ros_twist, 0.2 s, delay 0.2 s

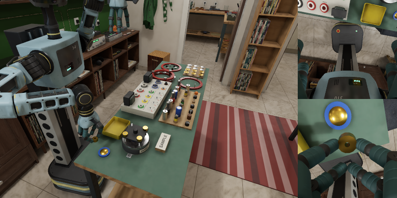R 362 -317 102, 1 0 -100, -49 -87 -1, 19, tips 18 -17 131, 19 17 131, -19 8 128, -19 -8 128. L 412 -1 510, 0 0 -100, 0 -100 0, 112, tips 19 66 131, 19 -66 131, -19 -66 131, -19 66 131. Base. Camera 702 -811 680, -14 82 -56, 98 19 3

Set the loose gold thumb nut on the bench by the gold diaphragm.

right_twist: {linear: {x: -0.030, y: -0.021, z: -0.126}, angular: {x: 0.00, y: 0.00, z: -0.95}}
right_gripper: {position: 0.003}
right_thumb: {thumb_x: 0.000, thumb_y: 0.000, thumb_z: 0.000}
right_index: {index_x: 0.000, index_y: 0.000, index_z: 0.000}
right_middle: {middle_x: 0.000, middle_y: 0.000, middle_z: 0.000}
right_ring: {ring_x: 0.000, ring_y: 0.000, ring_z: 0.000}
left_twist: {linear: {x: 0.000, y: 0.000, z: 0.000}, angular: {x: 0.00, y: 0.00, z: 0.00}}
left_gripper: {position: 0.112}
left_thumb: {thumb_x: 0.000, thumb_y: 0.000, thumb_z: 0.000}
left_index: {index_x: 0.000, index_y: 0.000, index_z: 0.000}
left_middle: {middle_x: 0.000, middle_y: 0.000, middle_z: 0.000}
left_ring: {ring_x: 0.000, ring_y: 0.000, ring_z: 0.000}
cmd_vel: {linear: {x: 0.000, y: 0.000}, angular: {z: 0.00}}
